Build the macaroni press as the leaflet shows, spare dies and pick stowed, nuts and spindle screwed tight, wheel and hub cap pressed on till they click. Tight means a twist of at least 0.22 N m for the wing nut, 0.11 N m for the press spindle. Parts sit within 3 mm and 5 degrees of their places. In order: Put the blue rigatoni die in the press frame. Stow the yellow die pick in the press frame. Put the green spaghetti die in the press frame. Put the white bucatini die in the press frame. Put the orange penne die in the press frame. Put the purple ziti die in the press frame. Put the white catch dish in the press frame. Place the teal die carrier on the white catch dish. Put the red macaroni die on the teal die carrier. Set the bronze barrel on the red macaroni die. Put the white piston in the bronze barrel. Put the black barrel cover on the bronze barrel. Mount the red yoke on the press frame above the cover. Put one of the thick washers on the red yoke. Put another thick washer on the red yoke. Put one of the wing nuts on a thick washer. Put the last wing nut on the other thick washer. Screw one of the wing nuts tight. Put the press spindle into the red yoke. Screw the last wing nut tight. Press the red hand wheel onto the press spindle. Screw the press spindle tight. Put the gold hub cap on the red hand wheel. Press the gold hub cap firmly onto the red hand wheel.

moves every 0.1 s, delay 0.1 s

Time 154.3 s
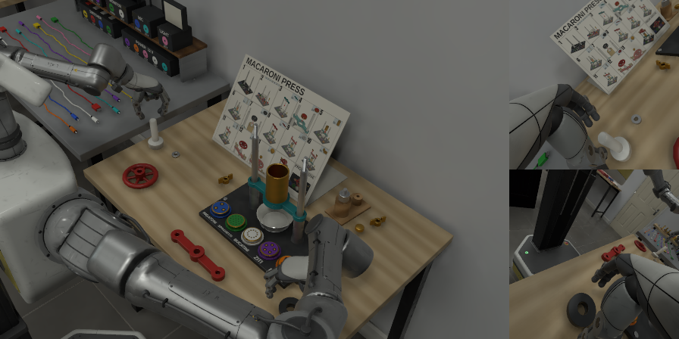C542 R529765431500600500410500543085t510500634i525601635m507601635r489543571e521683350 L428748586500600500410500457041t514479634i525421635m506423635r489457571e316691573

L499517499t500497500i500505500m501505500
L499510500t501497500i500505500m501505500
L499504499t500497500i500505500m500505500
Lt501497500i500505500m500505500
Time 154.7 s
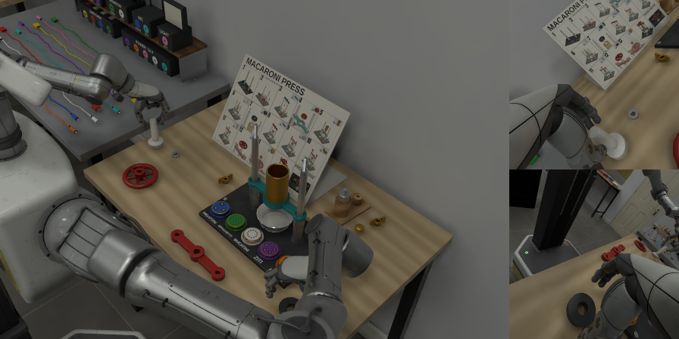C542 R529765432500600500410500543085t510500634i525601635m507601635r489543571e521683350 L428754586500600500410500457032t514476634i525427635m507430635r489457571e316695572

Lt500497500i500505500m500505500
Lt501496500i500505500m500505500
Li500505500m500505500
Lt501496501i500505500m500505500
